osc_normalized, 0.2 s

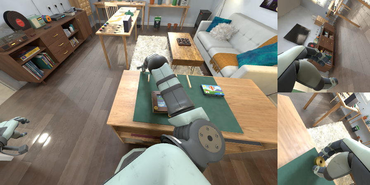R 662 -464 29, 0 0 -100, 92 -40 0, 19, tips 13 24 104, 19 56 105, 5 55 105, -8 36 47. L 524 328 156, 41 10 -91, -89 27 -37, 39, tips 12 -13 105, 20 -65 105, 5 -65 105, -8 -34 55. Base. Head -34 52. Camera 117 -41 600, 51 -34 -79, -56 -83 0

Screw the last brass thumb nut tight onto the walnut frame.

[-0.005, -0.001, 0.055, 0.000, 0.000, 0.000, 0.89, 0.000, 0.000, 0.000, 0.000, 0.000, 0.000, 0.000, 0.000, 0.000, 0.000, 0.000, 0.000, 0.000, 0.000, 0.000, 0.000, 0.000, 0.000, 0.01, 0.000, 0.000, 0.000, 0.000, 0.000, 0.000, 0.000, 0.000, 0.000, 0.000, 0.000, 0.000, 0.000, 0.000, 0.000, 0.000, 0.000]
